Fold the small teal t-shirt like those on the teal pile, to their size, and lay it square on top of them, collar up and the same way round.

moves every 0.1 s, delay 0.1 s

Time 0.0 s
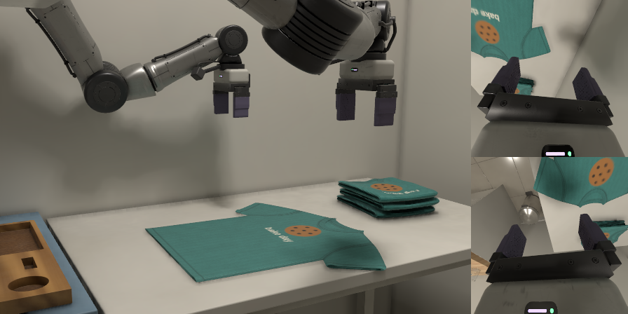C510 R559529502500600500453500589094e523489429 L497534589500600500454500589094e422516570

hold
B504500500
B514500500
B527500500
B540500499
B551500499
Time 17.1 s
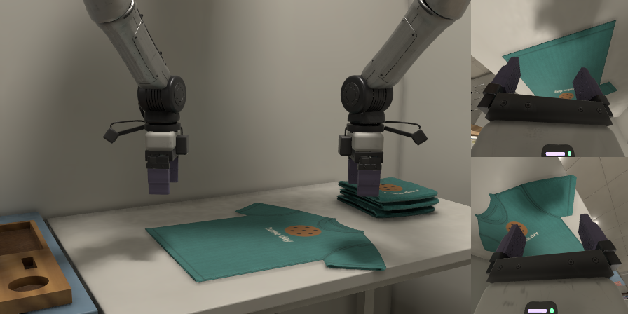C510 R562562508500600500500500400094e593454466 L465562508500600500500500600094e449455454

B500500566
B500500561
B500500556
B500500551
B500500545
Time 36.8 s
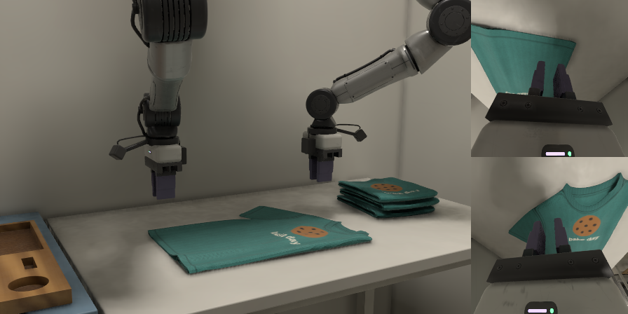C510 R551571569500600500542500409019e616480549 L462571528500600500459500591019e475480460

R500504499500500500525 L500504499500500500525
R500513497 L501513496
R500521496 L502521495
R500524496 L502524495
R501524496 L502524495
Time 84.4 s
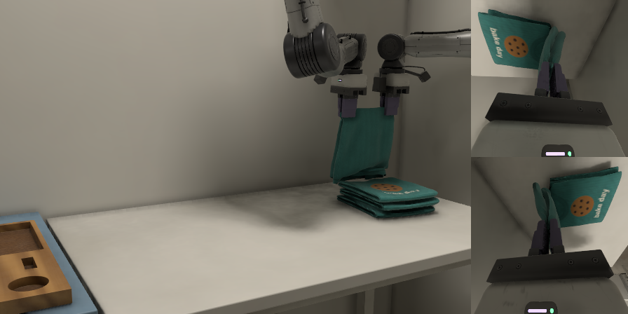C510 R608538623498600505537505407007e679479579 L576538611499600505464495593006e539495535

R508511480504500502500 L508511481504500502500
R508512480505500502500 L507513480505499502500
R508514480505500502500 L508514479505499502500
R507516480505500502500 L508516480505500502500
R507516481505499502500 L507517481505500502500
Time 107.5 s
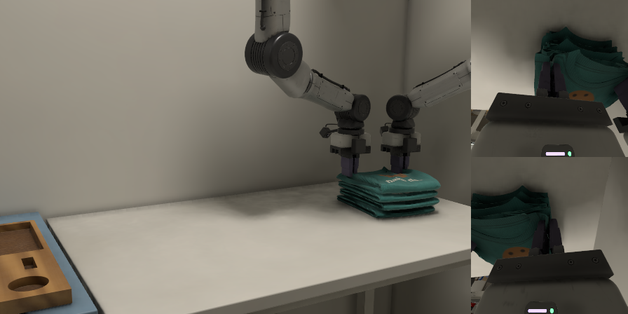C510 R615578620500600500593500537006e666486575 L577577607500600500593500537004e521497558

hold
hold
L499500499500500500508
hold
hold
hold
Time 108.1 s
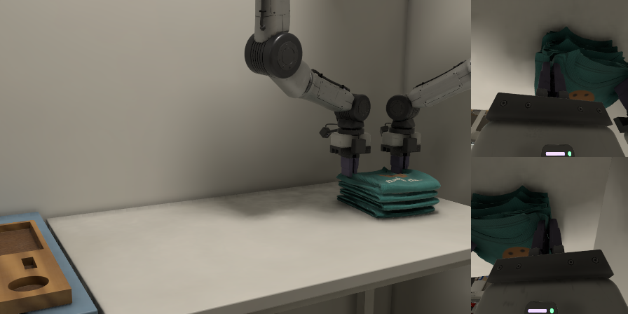C510 R615578620499600500593500537006e666486575 L577577607500600500593500537004e521497558

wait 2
R500499500 L500499500
R500496500 L500496500
R501495500 L500494500
R501494500 L500494500
R500493500 L499494499e499501495
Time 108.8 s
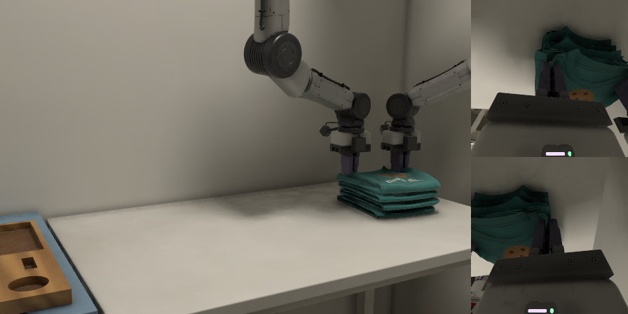C510 R615576620500600500593500537006e667486575 L577575607500600500593500537004e520497558

R499493499 L498493499
R499494498 L498494498
R498495499 L498495499
R498496499 L498496499
R498497499 L497497499
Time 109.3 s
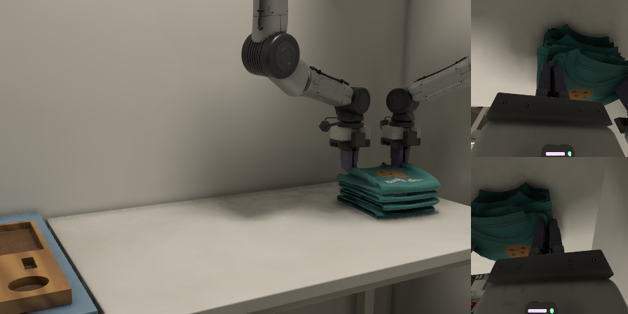C510 R614573620500600500593500537006e668485574 L576571606500600500593500537004e518497556

hold
R499500500
hold
hold
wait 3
R498500500 L498500499
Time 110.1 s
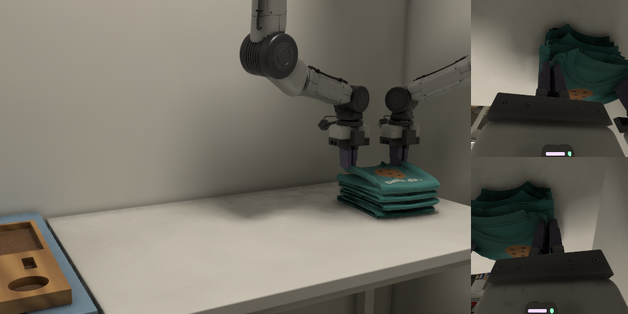C510 R613572619500600500593500537006e668485574 L576571606500600500593500537004e518497555

R495501499 L496501499
R493503498 L495503498
R494504498 L496505499
R496505499 L497506499
R498506499 L498506500
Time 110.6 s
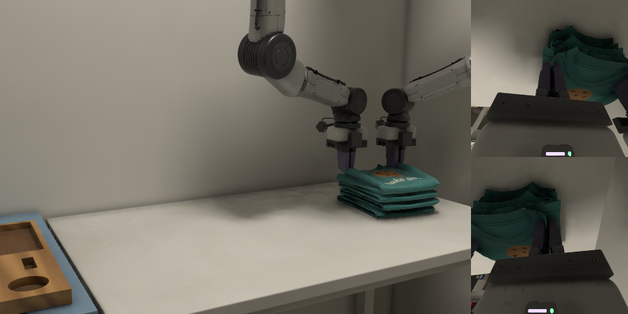C510 R610574619500600500593500537006e665486574 L574573605500600500593500537004e517497555

R499506500 L499506500
R500506500 L501506500
R501505500e496502498 L501505501
R501504500 L500504501
L500502500
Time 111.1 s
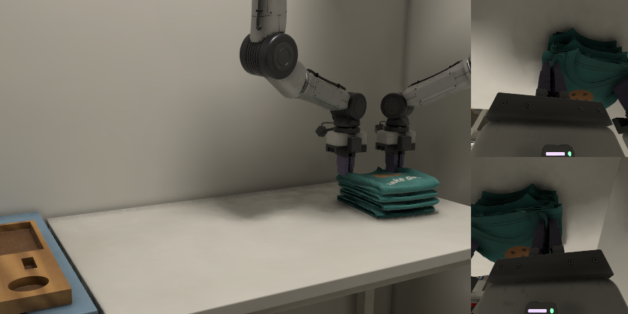C510 R610577619500600500593500537006e663487574 L574576606500600500593500537004e518497556

hold
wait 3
R500500500500500500530 L500500500500500500532
hold
hold
hold
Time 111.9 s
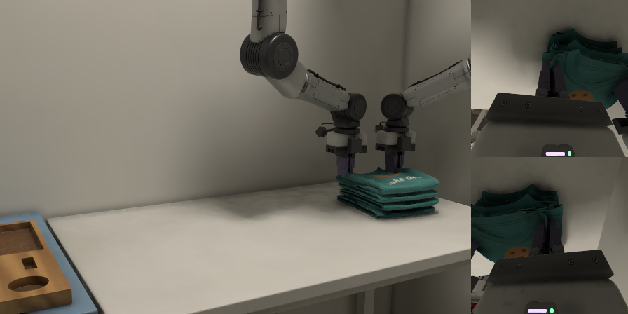C510 R610577619500600500593500537014e663487574 L574576606500600500593500537009e518497556

hold
hold
hold
hold
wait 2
R500497500 L500497500
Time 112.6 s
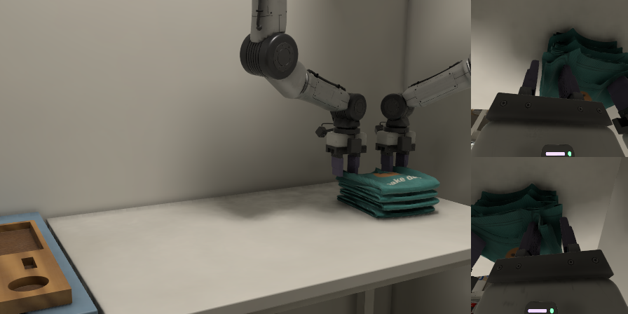C510 R610577619500600500593500537036e663487574 L574576606500600500593500537036e518497556

R500494500 L500494500
R500491500 L500491500
R500488500 L500489499
R500485500 L500486500
R500482500 L500483500
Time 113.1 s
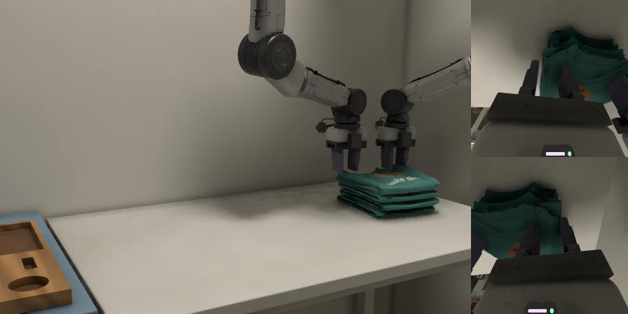C510 R610572619499600500593500537036e666486573 L574571606500600500593500537036e516497555

R501480500 L500481500
R500480500e506496495 L500481500
R500482500e504496495 L500483500
R500486500e503497497 L499487500
R500492500 L500492500
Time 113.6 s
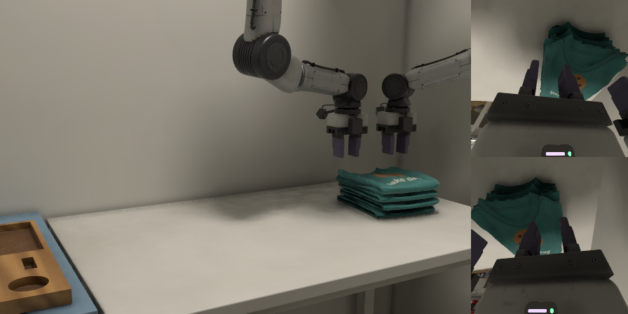C510 R610562619500600500593500537036e669483571 L574562606500600500593500537036e513497554

hold
L500500500
R500500500
R500499500500500500540 L500499500500501500540
R499495500500500500540 L499495499500501500540
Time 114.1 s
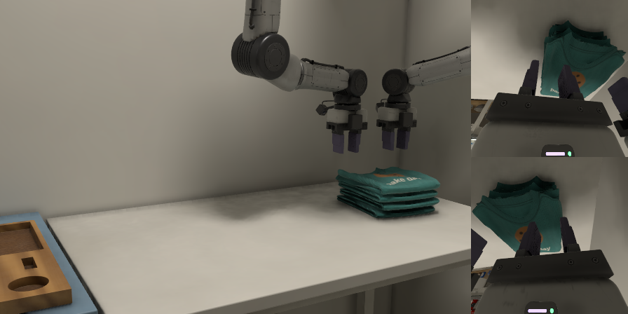C510 R610560619500600500593500537036e669483571 L574560606500600500593500536036e513497554

R498490499500500500540 L497491499500500500540
R497485498500500500540 L495486498500499500540
R497481498500500500540 L494481497500500500540
R496477498500500500540e502497496 L493477496499500500537
R496475498500500500535e501498495 L492474496
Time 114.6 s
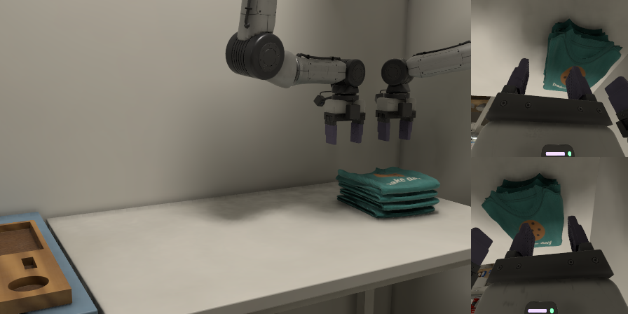C510 R609551618499600500593500537068e671482570 L571551604500600500593500537075e509497552

R495474498e501498496 L491473495500500500500
R495473497e501498497 L492474495
R496475497e501499498 L493476496
R496478498e500500499 L493478497
R497482499e499500499 L494481497
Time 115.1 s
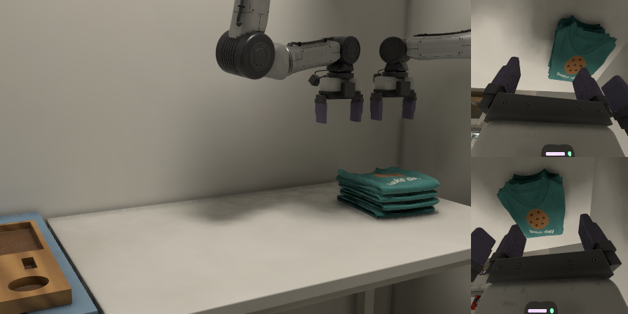C510 R606537617499600500593500537094e672481568 L567537602500600500593500537094e504497550

R497486499 L495486498
R499493499 L498493499
hold
R500500500
L500500499
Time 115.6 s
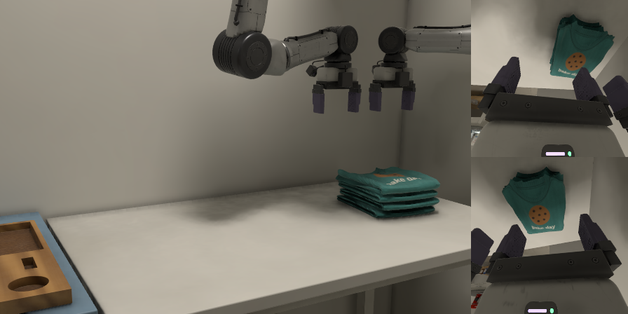C510 R606533616499600500593500537094e672481568 L566533601500600500593500537094e503496550

R500500500
hold
hold
hold
hold
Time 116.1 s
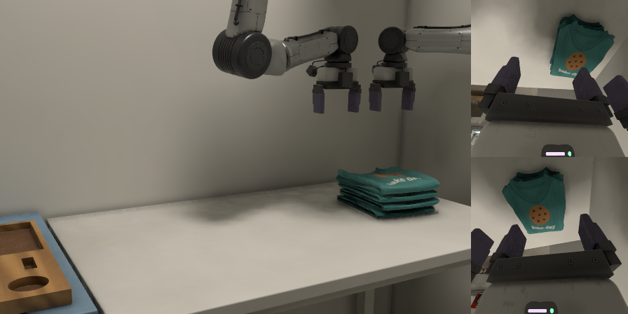C510 R606533616499600500593500537094e672481568 L566533601500600500593500537094e503496549

hold
hold
hold
hold
hold
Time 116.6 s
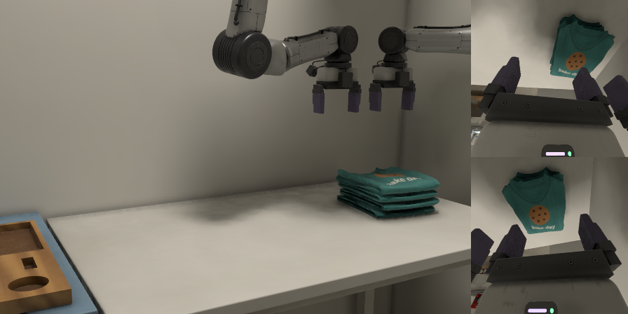C510 R606533616499600500593500537094e672481568 L566533601500600500593500537094e503496549

done
